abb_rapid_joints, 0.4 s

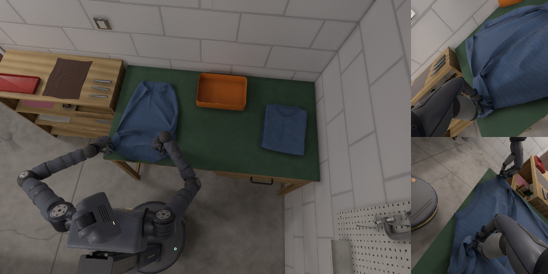R joints 42 20 -39 88 57 -93 -44, 526 -102 836, -1 -25 -97, 8 96 -25, 0, tips 15 39 124, 21 52 126, 4 51 125, -13 47 122, -28 49 109. L joints 63 59 -86 112 37 -55 61, 528 233 835, 0 0 -100, -99 14 0, 0, tips 14 -39 125, 22 -52 126, 7 -52 126, -13 -47 121, -27 -49 109. Torso joints 688. Base. Camera 42 -410 2361, 36 2 -93, 7 -100 0
T_ROB_R: MoveAbsJ [41.8,20.1,-39.1,87.7,57.1,-93.0,-44.4], vmax, fine, tool0;
T_ROB_R: g_MoveTo 0.0;
T_ROB_R: Set_thumb [15.3,38.7,124.2];
T_ROB_R: Set_index [21.4,51.7,126.1];
T_ROB_R: Set_middle [4.5,51.5,124.7];
T_ROB_R: Set_ring [-12.8,46.9,121.8];
T_ROB_R: Set_little [-27.9,48.9,109.4];
T_ROB_L: MoveAbsJ [63.0,59.1,-86.3,112.1,36.8,-54.7,60.8], vmax, fine, tool0;
T_ROB_L: g_MoveTo 0.0;
T_ROB_L: Set_thumb [13.5,-39.4,124.7];
T_ROB_L: Set_index [21.5,-51.8,126.1];
T_ROB_L: Set_middle [7.0,-52.1,125.9];
T_ROB_L: Set_ring [-13.0,-47.2,121.4];
T_ROB_L: Set_little [-27.1,-48.6,109.3];
Set_torso [687.7];
Set_base [0.0,0.0,0.0];

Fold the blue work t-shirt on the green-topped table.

T_ROB_R: MoveAbsJ [44.7,17.2,-39.7,87.8,57.2,-95.8,-40.9], vmax, fine, tool0;
T_ROB_R: Set_thumb [21.7,82.2,97.0];
T_ROB_R: Set_index [18.0,23.8,111.7];
T_ROB_R: Set_middle [4.9,40.9,119.1];
T_ROB_R: Set_ring [-12.8,47.5,121.7];
T_ROB_L: Set_thumb [21.7,-84.8,96.5];
T_ROB_L: Set_index [18.5,-24.6,111.7];
T_ROB_L: Set_middle [4.6,-37.5,117.8];
T_ROB_L: Set_ring [-12.9,-47.3,121.2];
Set_base [0.1,0.0,0.0];
